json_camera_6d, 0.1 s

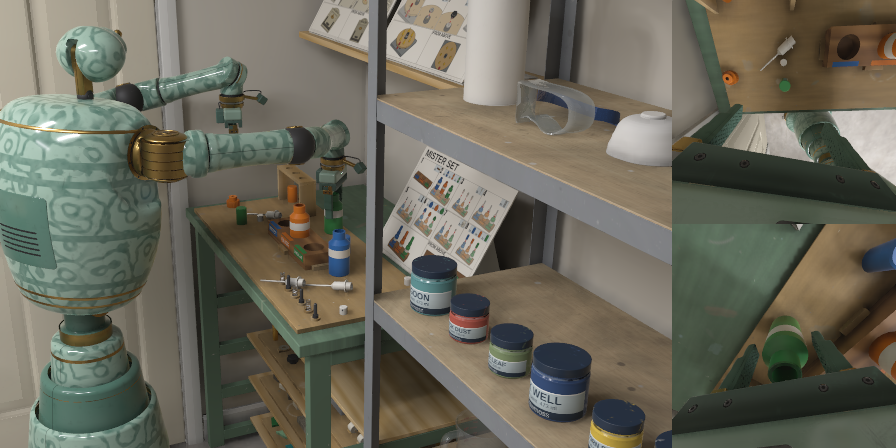R -6 -40 2399, 1 93 36, -29 35 -89, 74. L -281 -208 2404, 1 94 35, 14 35 -93, 110. Base. Camera 873, 0 -94 -35
{"right": {"position": [-0.006, -0.040, 2.399], "rotation": [0.957, 0.095, -0.273, -0.289, 0.346, -0.892], "gripper": 0.074}, "left": {"position": [-0.281, -0.208, 2.404], "rotation": [0.990, -0.055, 0.133, 0.144, 0.346, -0.927], "gripper": 0.110}, "base": [0.000, 0.000, 0.000]}

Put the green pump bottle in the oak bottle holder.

{"right": {"position": [-0.007, -0.040, 2.398], "rotation": [0.957, 0.095, -0.273, -0.289, 0.347, -0.892], "gripper": 0.046}, "left": {"position": [-0.281, -0.208, 2.404], "rotation": [0.990, -0.055, 0.133, 0.144, 0.346, -0.927], "gripper": 0.110}, "base": [0.000, 0.000, 0.000]}
